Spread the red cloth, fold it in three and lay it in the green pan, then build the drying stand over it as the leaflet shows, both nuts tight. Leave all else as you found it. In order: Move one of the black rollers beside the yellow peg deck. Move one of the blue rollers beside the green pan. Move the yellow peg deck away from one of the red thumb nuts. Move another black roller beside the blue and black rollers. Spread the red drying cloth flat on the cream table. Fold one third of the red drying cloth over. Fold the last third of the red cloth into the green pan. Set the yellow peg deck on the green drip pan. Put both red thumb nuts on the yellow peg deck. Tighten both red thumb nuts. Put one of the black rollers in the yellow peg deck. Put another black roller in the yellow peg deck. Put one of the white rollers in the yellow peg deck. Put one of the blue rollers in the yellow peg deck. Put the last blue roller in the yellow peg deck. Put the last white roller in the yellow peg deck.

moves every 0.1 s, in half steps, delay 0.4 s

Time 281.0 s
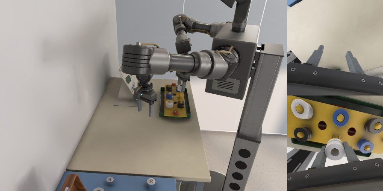C529 R564684588495600498466500594045e564589643 L503661486500600500425500566062e495569430

R500530500
R500510500
hold
R500494500
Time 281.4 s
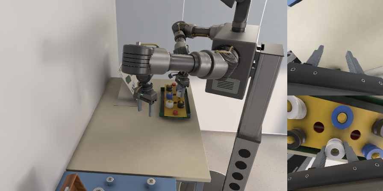C529 R564695588495600499466500594045e565600643 L503661486500600500425500566062e495569430

R500470500e494468502
R501446504500500500505e495446504
R504432520e508432520
R510430539e533430540 Le500500500
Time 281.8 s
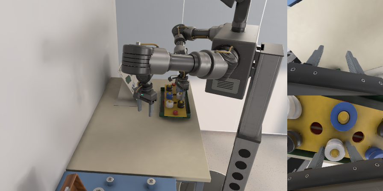C529 R564697588495600498466500594057e565601643 L503661486500600500425500566062e495569430

R519438567e565438568
R525450595500498500500e596448585
R530468610499492498500
R531484612501486497500
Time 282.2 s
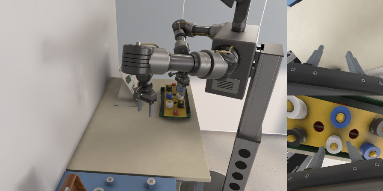C529 R565684592495600498466500594062e567588647 L503661485500600500425500566062e495569430

R531502612503478495500
R529516606505474494500
R526522590505474494500
R519518567503480497500e559506521
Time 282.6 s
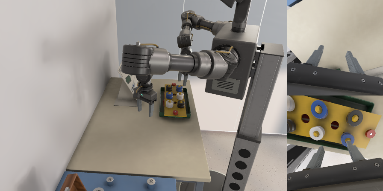C529 R570677610496600498463500593062e591580666 L503661486500600500425500566062e495569430

R509510537501488497500
R502504512
hold
hold
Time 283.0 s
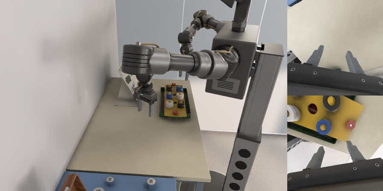C529 R575680630499600499447500585062e609583674 L503661486500600500425500566062e495569430

hold
hold
hold
hold
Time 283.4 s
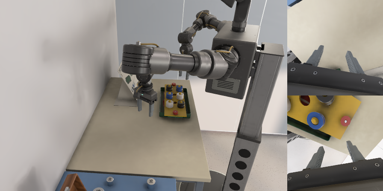C529 R576681634500600500444500583062e610583674 L503661486500600500425500566062e495568430

hold
hold
hold
hold
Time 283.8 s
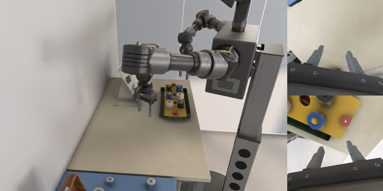C529 R576681634500600500444500583062e610583674 L503661486500600500425500566062e495568430

hold
hold
hold
hold
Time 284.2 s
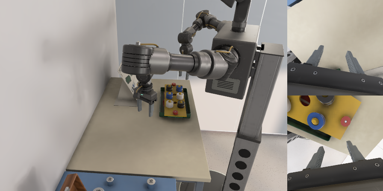C529 R576681633500600500444500583062e610583674 L503661486500600500425500566062e495568430

hold
hold
hold
hold
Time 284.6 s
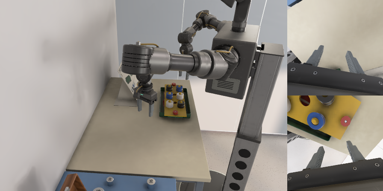C529 R576681634500600500444500583062e610583674 L503661486500600500425500566062e495568430

done
